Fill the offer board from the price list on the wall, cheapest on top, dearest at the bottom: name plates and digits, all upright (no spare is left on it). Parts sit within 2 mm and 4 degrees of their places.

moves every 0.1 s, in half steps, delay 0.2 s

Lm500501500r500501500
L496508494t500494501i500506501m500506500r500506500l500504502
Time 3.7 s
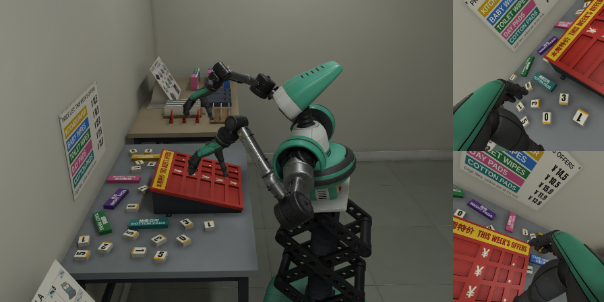C524 R467654697500600500405500531096t515488623i521606624m504606625r487607622l472604602e539638751 L481668596499600500595501470096t515512623i521394624m504394625r487393622l472396602e546677540

L487522486t500489501i500511501m500512500r500512500l500509504
L477546477t500489501i500512501m500512500r500512500
L469568467t500488500i500512500m500512500r500512500
L462588459500500500500t500488500i500511500m500512500r500512500l501505503
L460600458t500495500i500501500m500501500r500506500l501506503
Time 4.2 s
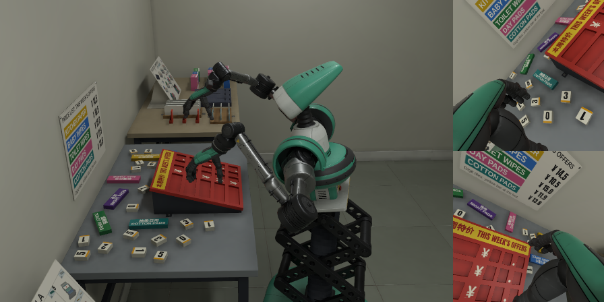C524 R467654697500600500405500531096t515488623i521606624m504606625r487607622l472604602e539638751 L476678591499600500595501470077t515499624i521408626m504407625r488407622l472404606e551680540

L462602459t501483500i500508500m500505500r500506500l501510503
L467598463500500500500t500496500i500504500m500504500
L473580471t500490500i500506500m500505500l500504500
L483558481t501479496i500512499m500509499e512518504
L492534490t500504500i500499500m500501500e506518504
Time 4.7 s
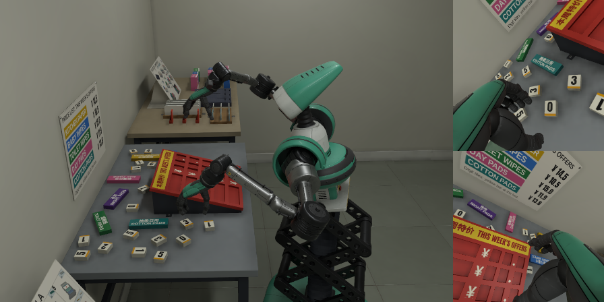C524 R467654697500600500405500531096t515488623i521606624m504606625r487607622l472604602e539638751 L466703581501600500595500469053t515486625i521418626m504416625r488417622l473415610e560686540

Li500497500
L500502500t499515501
hold
hold
L500498500 B502499501
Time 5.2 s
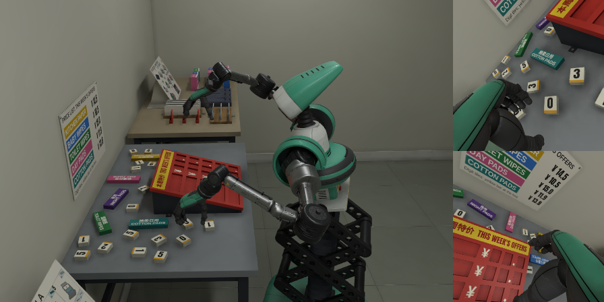C524 R467654697500600500405500531096t515488623i521606624m504606625r487607622l472604602e539638751 L465707580500600500595500470056t515489624i521418626m504418625r488417622l473414609e561688540

B506498505
B512496511
B519494516
B525492520
B530490524
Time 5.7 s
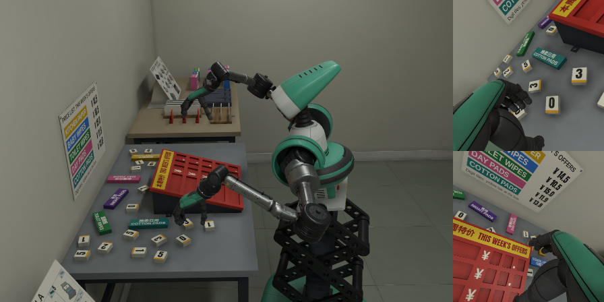C524 R462653696499600500404499528096t515488623i521606624m504606625r487607622l472604602e533637753 L464707579500600500596500472056t515489624i521418626m504418625r488417622l473414609e560688543

B534489528
B537489531
B540488532
B541487533
B541487534
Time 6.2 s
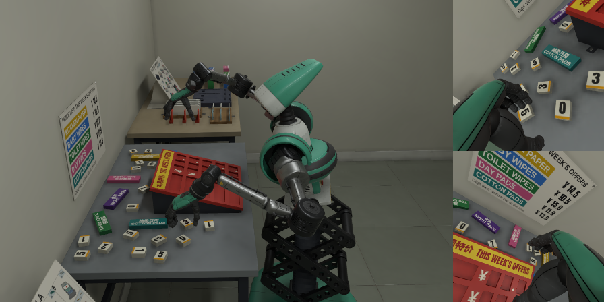C524 R443654692500600500402500518096t515488623i521606624m504606625r487607622l472604602e507638756 L457707577500600500598500482056t515489624i521418626m504418625r488417622l473414609e556688550

B540488533
B538488531
R502498498 B535489528
B531490525
B526492521
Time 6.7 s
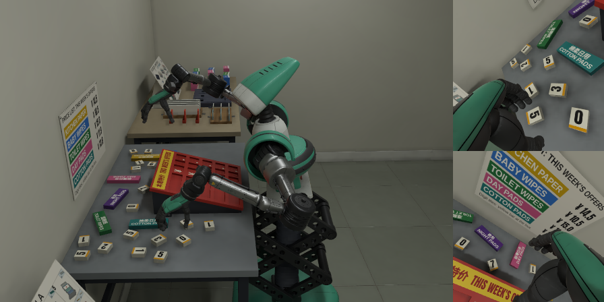C524 R421654686500600500400500507096t515488623i521606624m504606625r487607622l472604602e478638757 L449707573500600500600500494056t515489624i521418626m504418625r488417622l473414609e551688558

B520493517
B514495512
B508498507
hold
hold
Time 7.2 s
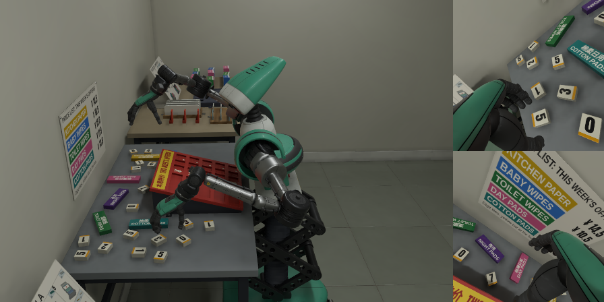C524 R411654683500600500400500501096t515488623i521606624m504606625r487607622l472604602e465637756 L445707571500600500600500500056t515489624i521418626m504418625r488417622l473414609e549688562

hold
hold
hold
hold
hold
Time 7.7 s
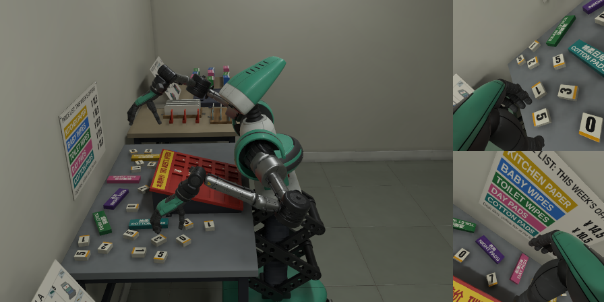C524 R412654682500600500400500501096t515488623i521606624m504606625r487607622l472604602e465637756 L446707571500600500600500500056t515489624i521418626m504418625r488417622l473414609e549688562

hold
Lt500501500i500498500
Lt500506501i501493501m500496501r500506499l500502500
Lt500514501i501488501m501488501r501527488l502518499
Lt500519499i502482499m502481500r502539469l506540485
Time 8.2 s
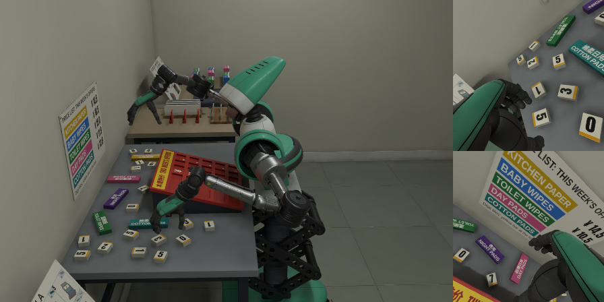C524 R412654682500600500400500501096t515488623i521606624m504606625r487607622l472604602e465637756 L446707571500600500600500500060t515491624i521415626m504417626r488418621l473415609e549688562

Lt500517498i502484498m502481499r502535454l506543465
Lr501517458l503527454
Lr501504476l501508469
Ll501500487
Lm500499500r500499497l501500497
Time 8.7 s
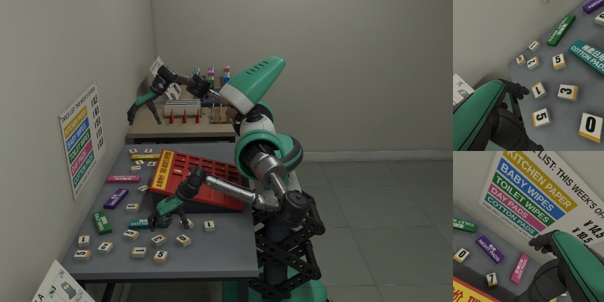C524 R412654682500600500400500501096t515488623i521606624m504606625r487607622l472604602e465637756 L446707571500600500600500500096t515512623i524394624m506395625r490460569l478462565e549688562

Ll501500498
Ri501500500r500492501l500499501
Ri502500500m501500500r500462496l502480507 Ll500500498
Rm502500500r502437471l505448498
Ri502500500m502500500r502446450l507437471
Rr502473451l505458452 Ll500499499
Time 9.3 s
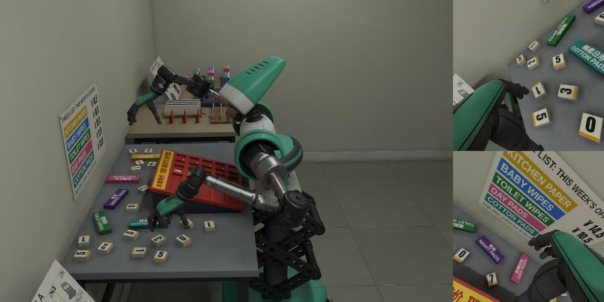C524 R412654682500600500400500501096t515488623i523605624m505606625r487567616l474581609e465637756 L446707571500600500600500500096t515512623i524394624m506394625r490460566l479462561e549688562

Rr501495472
Rl500500482
hold
Rr500500499l501500498 L500488500t500495501i500505501m500506500
Rr500500499 L500470500t500489501i500511501m500511500
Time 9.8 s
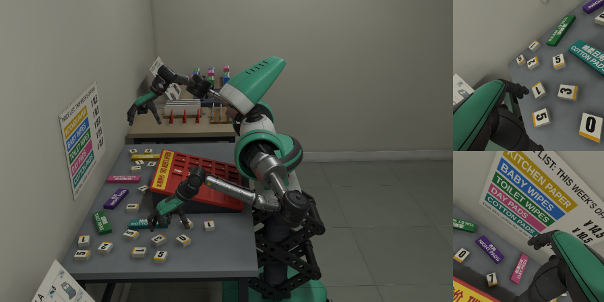C524 R412654682500600500400500501096t515488623i524605624m506606625r490540567l478538561e465637756 L446707571500600500600500500096t515512623i524394624m506394625r490459566l478461560e549688562

L500444500t500489501i500512501m500512500
L500418502t500487500i500511500m500512500
L500416502t500488500i500511500m500512500
L500434502t500498500i500499500m500501500
L500462500t500489500i500505500m500505499r500500499l501500499
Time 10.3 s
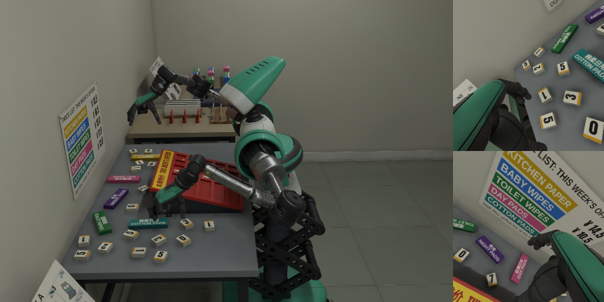C524 R412654682500600500400500501096t515488623i524605624m506606625r490540566l479539560e465637756 L446692571500600500600500500069t515495624i524411626m506411625r490459566l478461560e543685560

Lt500497500i500502500m500502500r501500500l501500500
L500500500t500496500i500503500m500505500
Li500503500m500503501
Lt500489499i500504499m500505499r500500499l500500499
Lt500499500i500500499m500501500r499500500l499500500
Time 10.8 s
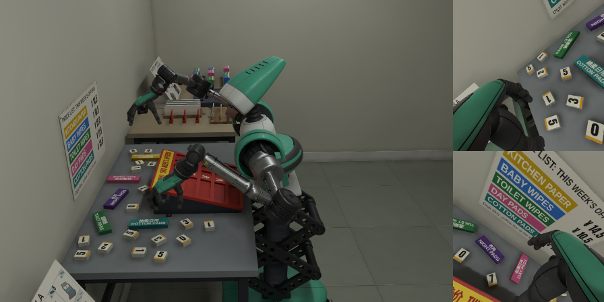C524 R412654682500600500400500501096t515488623i524605624m506606625r490540566l479539560e465637756 L446687571500600500600500500059t515490624i524414626m506416625r491459566l479461560e540684559

Lt500498500i500501500m500502500l499500500
Lt500505500m500499500l500500501
L500500500l501500500
L500502502502500500500t500503500
L498504502504498500500
L496506504504498500500
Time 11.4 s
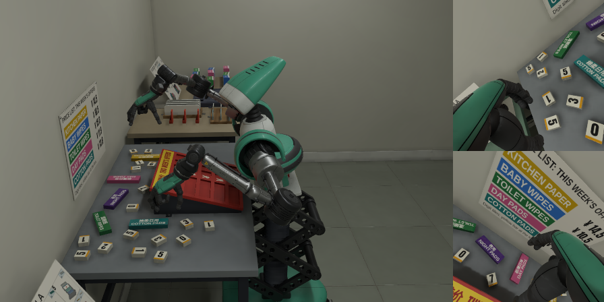C524 R412654682500600500400500501096t515488623i524605624m506606625r490540566l479539560e465637756 L446687571500600500600500500056t515488624i523417626m506418625r490460566l479461560e540684559

L496506506506498500500e496506500
L496508510508496500500e492516502
L496510510510496498500e490516500
L494510512510496498500e490510500
L493516516512496498500e488520502
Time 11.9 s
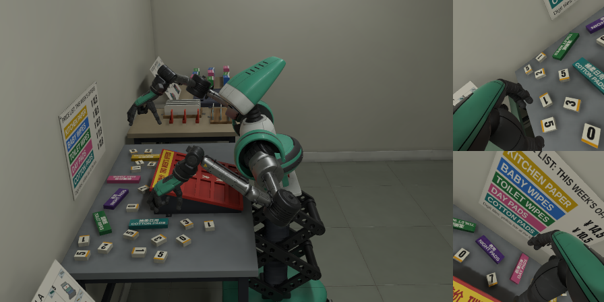C524 R412653682500600500400500501096t515488623i524605624m506606625r490540566l479539560e465637756 L445689573500600506600500502057t515489624i523417626m506417625r490460566l479461560e539686559

L489508518512496500500e486516503
L489514522512496498500e486516501
L487514525514496497500e480522503
L485512529516496497500e480520503
L483512533516496497500e478518503
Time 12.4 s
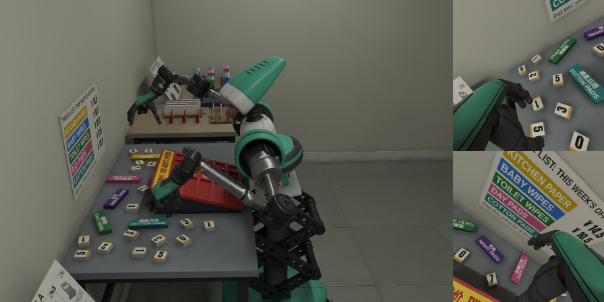C524 R412654682500600500400500501096t515488623i524605624m506606625r490540566l479539560e465638756 L442693578502598517600497506057t515489624i523417626m506417625r490460566l479461560e535691560

L483514537516496495500e476520503
L482510539516498495500e470522505
L480508543516498495500e466520505
L478508549514498495500e464518505
L478506553514500495500e460516508
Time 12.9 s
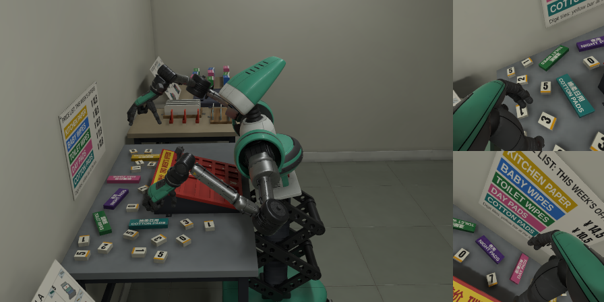C524 R412653682500600500400500501096t515488623i524605624m506606625r490540566l479539560e465637756 L438696588505595531599492508057t515489624i523417626m506417625r490460566l479461560e528696561

L478502555514500493500e458514508
L478500557512500494500e456510508
L478498561510502494500e454506508
L480496563510502494500e452504510
L483494565508500494500e452500510
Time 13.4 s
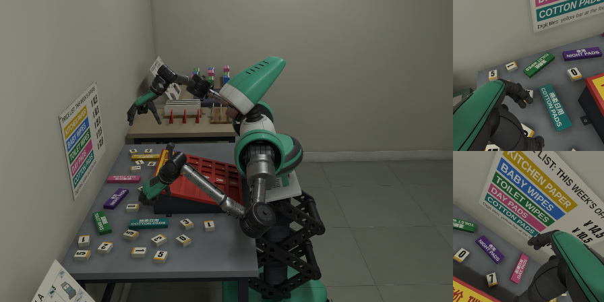C524 R412654682500600500400500501096t515488623i524605624m506606625r490540566l479539560e465637756 L431697604512590542599484506057t515489624i523417626m506417625r490460566l479461560e516698562

L483492565506500494500e450494510
L484490563504502492500e450488510
L486490563500502492500e450484510
L488488561498500494500e454478510
L492490556496498494500e456474510
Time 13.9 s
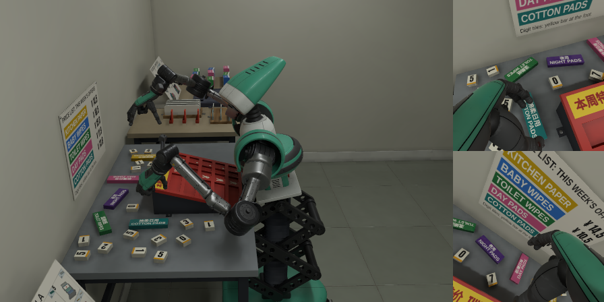C524 R412654682500600500400500501096t515488623i524605624m506606625r490540566l479539560e465637756 L428695620518587546597477504057t515489624i523417626m506417625r490460566l479461560e503696565

L494490552494498494500e460468508
L494490548492496494500e460464508
L496488542490494496500e466460507
L497490536488494496500e468456509
L497492530486492497500e474452507
